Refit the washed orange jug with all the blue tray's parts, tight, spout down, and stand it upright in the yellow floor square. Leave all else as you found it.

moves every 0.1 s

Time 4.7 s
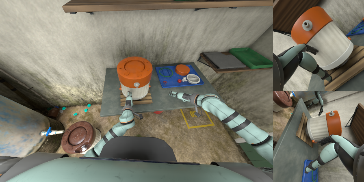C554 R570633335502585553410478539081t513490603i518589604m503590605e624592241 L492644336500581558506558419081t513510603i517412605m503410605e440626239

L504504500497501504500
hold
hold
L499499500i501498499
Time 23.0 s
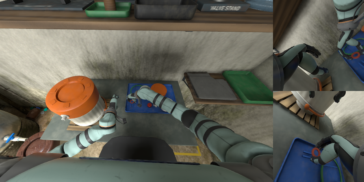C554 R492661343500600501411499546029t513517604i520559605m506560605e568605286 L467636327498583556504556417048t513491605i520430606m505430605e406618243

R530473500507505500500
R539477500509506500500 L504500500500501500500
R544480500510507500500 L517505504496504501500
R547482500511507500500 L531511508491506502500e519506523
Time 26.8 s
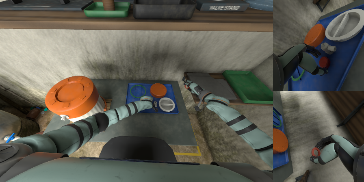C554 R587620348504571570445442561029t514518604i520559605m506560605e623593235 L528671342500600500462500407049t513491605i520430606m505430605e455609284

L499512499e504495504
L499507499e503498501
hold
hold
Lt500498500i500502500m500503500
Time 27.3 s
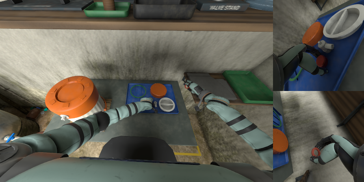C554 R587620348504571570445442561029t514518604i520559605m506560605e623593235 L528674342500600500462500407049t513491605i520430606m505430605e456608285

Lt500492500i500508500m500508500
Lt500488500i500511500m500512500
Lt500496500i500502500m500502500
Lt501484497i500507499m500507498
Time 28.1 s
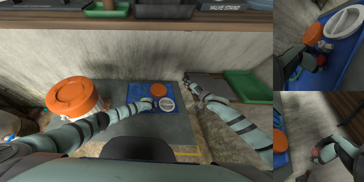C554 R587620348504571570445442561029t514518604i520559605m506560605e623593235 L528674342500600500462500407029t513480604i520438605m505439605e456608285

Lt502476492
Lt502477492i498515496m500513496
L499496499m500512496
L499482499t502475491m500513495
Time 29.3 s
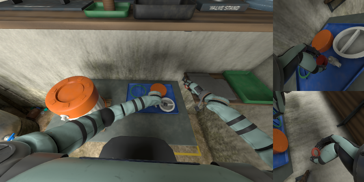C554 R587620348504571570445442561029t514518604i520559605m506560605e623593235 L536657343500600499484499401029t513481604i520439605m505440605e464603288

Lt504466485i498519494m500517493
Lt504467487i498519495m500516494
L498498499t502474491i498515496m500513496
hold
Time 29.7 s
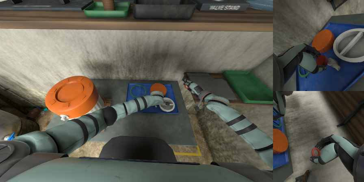C554 R587620348504571570445443561029t514518604i520559605m506560605e623593235 L536657344500600499487499401029t513481604i520439605m505440605e466602289

Rt499502500
hold
hold
hold
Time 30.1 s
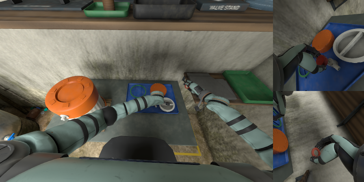C554 R587620348504571570445442561029t513517605i520559605m506560605e623593235 L537657344500600499487499401030t512481604i520439605m505440605e466602289

hold
L504504498501500500500e507494502
L509509497e512490504
L506508498501500500500t503472490i499516496m499514495e510491503
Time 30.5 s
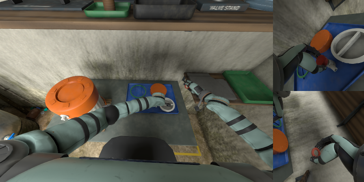C554 R587620348504571570445442561029t513517605i520559605m506560605e623593235 L539660343500600500487500401030t512481604i520439605m505440605e469600290

L502505499t504469488i498518495m499516494e505495502
L500504499t503470489i498517495m499515494e503496502
L498505499t503474491i498515496m500513495e503497502
L498502499e502497501
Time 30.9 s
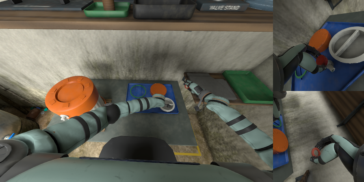C554 R587620348504571570445442561029t513517605i520559605m506560605e623593235 L539663343500600500487500401029t513481604i520439605m505440605e470598290

hold
hold
hold
L499500499
L499503499
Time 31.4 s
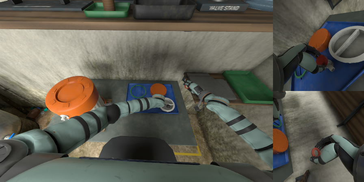C554 R587620348504571570445442561029t513517605i520559605m506560605e623593235 L539664343500600500487500401030t513481604i520439605m505440605e470598291

L499504499
L499504499
L499506499t503470489i498516496m500514495
L499507499t503467487i498518495m500515494
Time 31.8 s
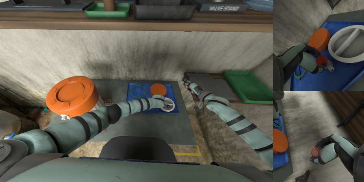C553 R587620348504571571445442561029t513517605i520559605m506560605e623593236 L540665344500600501487501401029t513482604i520439605m505440604e472598291

L499508499t504463484i498520494m500517493
Li498519494
L499508499m499517494
L499509499i498519495
hold
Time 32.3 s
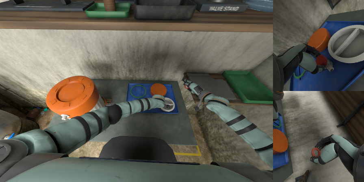C553 R587620349504571571445442561029t513517605i520559605m506560605e623593237 L540665344500600501487501401029t512481604i519440605m505441604e473597291

hold
L499494500e496498504
L498488500e491495510
L499478499e489490515
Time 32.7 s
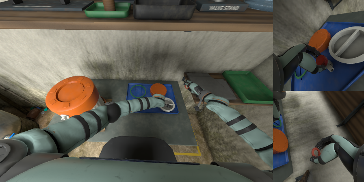C554 R587620348504571570445442561029t513517605i520559605m506560605e623593236 L539663344500600501487501401029t512481604i520439605m505440605e470596292

L500469498501500500500t504468488i498517495m500515494e488485517
L502469494506501499500e491487515
L504474490511502498500t504470489i498516496m500514495e492491510
L506479489513502497500t504471490i499515496e496493507
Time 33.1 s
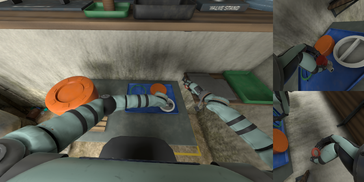C554 R587620348504571570445442561029t513517605i520559605m506560605e623593235 L541651342502599510486510402029t512481604i520439605m505440605e465592298

L508482489514502496500t504472490m500513495e499493506
L508484489514503495500t503475492i499513497m500511496e498498503
L507484489514503494500t502481495i498510498m500509497e497503499
L506484488514503492500t502478494i498511498m500510497e496508495
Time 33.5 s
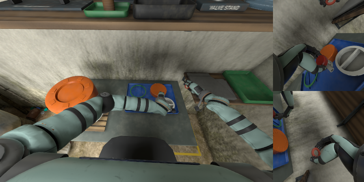C554 R587620348504571570445442561029t513517605i520559605m506560605e623593235 L545644338510595531484532407030t512482604i521439605m505440605e463591299

L506483488513503491500t503474492i498513497m500512496e496509494
L506484489513503491500t504469489i498516496m500514495
L506486491512503491500t504464485i498519494m500517493
L504491494507502494500t504464484
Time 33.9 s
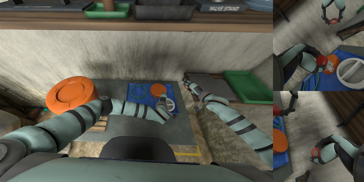C553 R587620348504571571445442561029t513517605i520559605m506560605e623593236 L549637334524585548485552416029t512481604i520439605m505440605e462594298

Lt504466487i498518495m499516494
Rt501503499 Lt503474491i498513496m499513495
Lt503475492i498512497m499512496
Lt503477493i498511497m500511496
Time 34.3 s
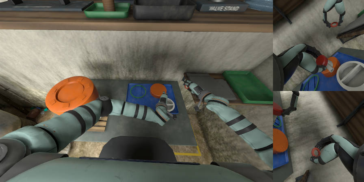C554 R587620348504571570445442561029t513518604i520559605m506560605e623593235 L549637334526583549486553417029t512482604i521439605m505440605e461595297

Lt503479494m500510497
Li498510498 B495501501
B484504502
Lt503477493i498511497 B470508504
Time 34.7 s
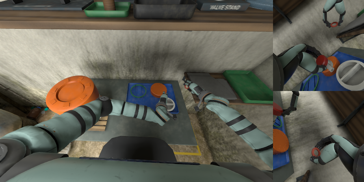C554 R587621348504571570445443561029t513518604i520559605m506560605e622593232 L549637333526584549486553416030t513482604i520439605m506440605e460595294

Lt503474492i498514497m499512496 B458511506
R496494491501500500500 Lt503474491m499513495 B450512508
B448512508
B452512507
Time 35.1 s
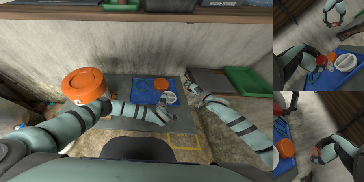C554 R587620347504571571445442561029t513518604i520559605m506560605e622594232 L549636333526583549486554417030t513481604i520439605m505440605e460595294

R501501505 B462509505
B476506504
B490503502
B496506504
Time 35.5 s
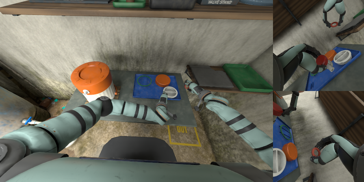C553 R587620350504570571445442560029t513518604i520559605m506560605e623593239 L549636336526583549486554417029t513481604i520438606m505440605e462595300

B493515509
Lt501474491 B487526515
B481535521
B477543525
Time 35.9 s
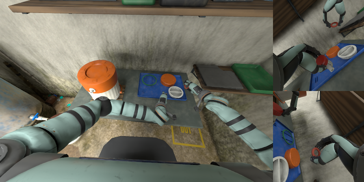C554 R585621347503571570446442561029t513518604i520559605m506560605e620594233 L547637333525584549486553416029t513481604i520439606m505440605e458595295

B473549529
B471553532
B470556533
B470556533
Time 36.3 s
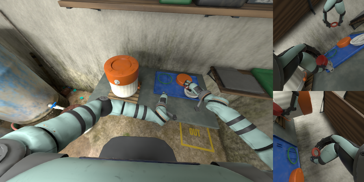C554 R587620348504571570445442561029t513518604i520559605m506560605e623593235 L549637334526583549486553417029t512481604i520439606m505440605e461595297

B470553532
B472550530
B476545527
B480538522
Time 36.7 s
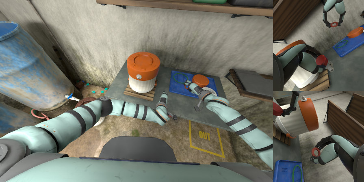C553 R588620348504571571445442561029t513518604i520559605m506560605e624593236 L550636334526583549486554417029t512481604i520439606m505440605e463595298

B484529517
B490519511
B496509505
hold
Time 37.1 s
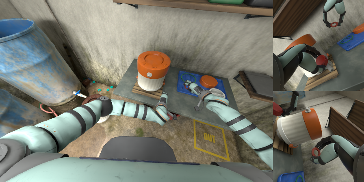C553 R588620349504571571445442561029t513518604i520559605m506560605e625593236 L550636334526583549486554417029t512481604i520439606m505440605e464595298

hold
hold
hold
hold
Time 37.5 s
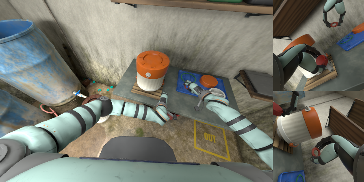C554 R587621348503571570446442561029t513518604i520559605m506560605e622593235 L549637334526583549486553417029t512481604i520439606m505440605e461595297

hold
hold
hold
hold
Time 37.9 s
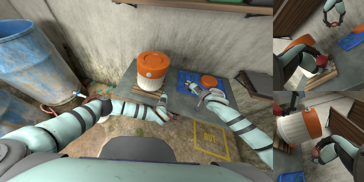C553 R587620348504571570445442561029t513518604i520559605m506560605e623593236 L549637334526583549486553417029t512481604i520439606m505440605e462595298

hold
hold
L496495499499500501500
L489481500492502509500t501474491i499514496
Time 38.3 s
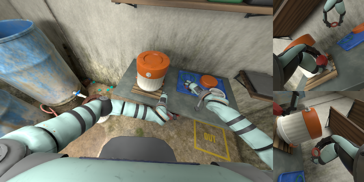C553 R587620348504571570445442561029t513518604i520559605m506560605e623593236 L549636334525584548485553416029t512481604i520439606m505440605e461595298

L482466500485505518500e487479520
L479460500482506522500t502471489i498516495m500515494e490473521
L478459500481506523500t503467487i498517495m500516493e496473517
L478459500480506523500t505464484i498518494m500518492e501474514
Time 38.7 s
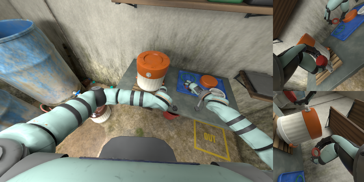C554 R587621348503571570445442561029t513518604i520559605m506560605e623593235 L539621334500597524467523409029t510481604i520440605m505440605e456585306

L478460500480506523500e506473513
L476463501481506523500t506464485i497518495e508471512
R496498499501500499500 L475467503481507522500t506466486i497517495m498517493
R482496499505500495500 L474471504485510520500t506468488i497515496m498516494
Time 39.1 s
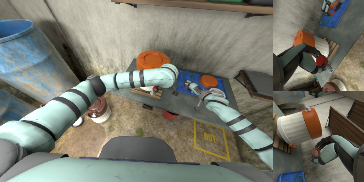C554 R587620348504571571445442561029t513518604i520559605m506560605e622594235 L530607334472596501457488410029t510481604i521440605m507440605e458572311

R467494499509500490500 L474476504490515517500t506471490i497514497m498514495e494467511
R460492498511500487500 L474481504495521513500t506473491i498513497m499513495e485477509
R460492498511500487500 L475485504499526509500t505475492i498512497m500512496
R461493499511501488500 L475488504501529507500t503476493
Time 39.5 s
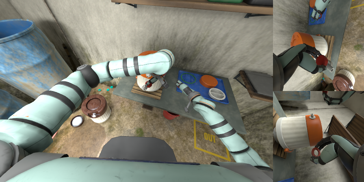C554 R571618348515558580435444552029t513518604i520559605m506560605e608609234 L517598336450587504437466430029t512481604i521439605m504440605e451564315

R461493499512500488500 L474489504502529506500
R461493499512500487500 L473492505502528506500t503473491i498514496m500513495
R461493499511500487500 L473493507501528507500t503471490i498514496e473514496
R461494499511500488500 L472494508501529507500t503467487i498516495m499515494
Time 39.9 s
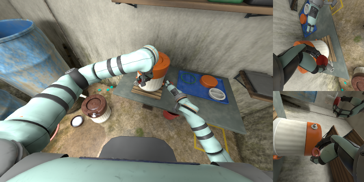C554 R555615349525539589425450543029t513518604i520559605m506560605e591620234 L506594340450581529416461463029t513482604i520439605m505441605e439569314

R462494499511500488500 L472495507502529506500t504464485i498518495m499517493
R462493499511500487500 L471495507502529506500t504466487i498517495m500516494
R461494499511500488500 L470495508502529507500t504470489i498515496m500514495e473511491
R463495500511500488500 L471495508502529507500t503473491i498514497m500512496e475510490
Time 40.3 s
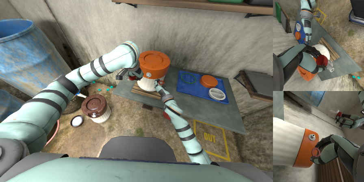C554 R539612349531518593416458535029t513518604i520559605m506560605e573625234 L494592344461576552411454501029t512482604i521439605m505441605e426575310

R465495502511500488500 L471494508502529507500m499513495e476508490
R470495506508500492500 L471494508502528506500t503474492i498513497m500512496
R475497510504500496500 L471495508502528506500t503475492
R479498514 L471495509502529507500t502479494i499511497m500510496
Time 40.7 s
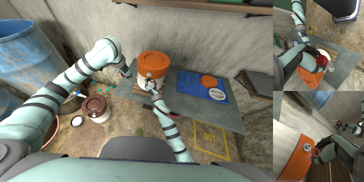C554 R526610351532503595412465531029t513518604i520559605m506560605e558626236 L483590348478572566422447533029t512482604i520439605m505441605e415577306

R483498516 L473495509502527507500m500509497e484502492
R491499510 L484496505501516504500
R498499502500499500500 Lt503473491i498513496m500512495
Lt503472491i498514497m500513495
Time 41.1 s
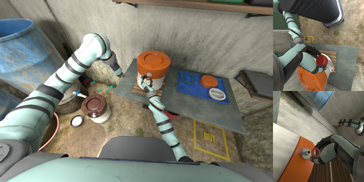C554 R521610357532502595411466531029t513518604i520559605m506560605e554625240 L475589351495570571440441554030t512482604i521439605m505440605e411578303

R502498498500500500500 Lt503473491i498513497
hold
hold
hold
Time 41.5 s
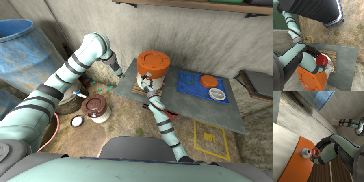C554 R520610357532502595411466531029t513518604i520559605m506560605e553625241 L475589352495570571440441553029t512482604i521439605m505441605e410578303

hold
hold
R503499499 L502498498
hold
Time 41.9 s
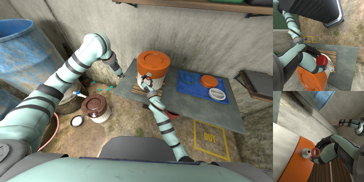C554 R521610357532502595411466531029t513518604i520559605m506560605e554625240 L475589351495570571440441553029t512482604i521439605m505441605e411578303

hold
L501499499500501500500
hold
hold
